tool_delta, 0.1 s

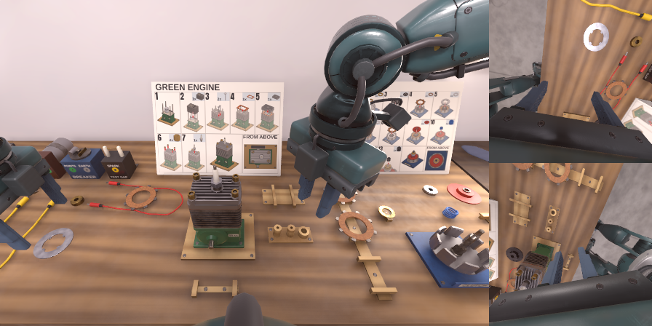R 109 264 223, 0 100 1, 52 1 -86, 30. L -362 322 231, 0 100 0, 1 0 100, 84. Base. Head 0 40. Camera 507, 0 64 77, 100 0 0

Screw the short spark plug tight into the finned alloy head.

done
